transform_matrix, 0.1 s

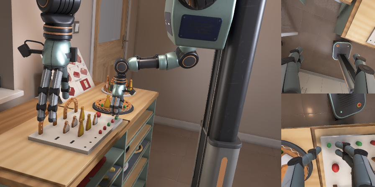R 291 -359 68, 0 0 -100, 29 96 0, 36, tips 0 -27 145, 12 26 147, -12 26 147. L 387 344 343, 0 0 -100, 0 -100 0, 126, tips 0 75 145, 12 -74 147, -12 -74 147. Base. Camera 207 964 573, -2 -96 -29, -100 -1 10
right matrix: -0.958 0.286 0.004 0.291 0.286 0.958 0.000 -0.359 -0.004 0.001 -1.000 0.068; gripper: 0.036; thumb: 0.000 -0.027 0.145; index: 0.012 0.026 0.147; middle: -0.012 0.026 0.147
left matrix: 1.000 0.000 -0.001 0.387 0.000 -1.000 -0.001 0.344 -0.001 0.001 -1.000 0.343; gripper: 0.126; thumb: 0.000 0.075 0.145; index: 0.012 -0.074 0.147; middle: -0.012 -0.074 0.147
base: 0.000 0.000 0.000

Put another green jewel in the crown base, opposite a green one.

right matrix: -0.959 0.285 0.004 0.292 0.285 0.959 0.000 -0.360 -0.004 0.001 -1.000 0.063; gripper: 0.032; thumb: 0.000 -0.023 0.146; index: 0.012 0.022 0.147; middle: -0.012 0.022 0.147
left matrix: 1.000 0.000 -0.003 0.387 0.000 -1.000 -0.001 0.345 -0.003 0.001 -1.000 0.343
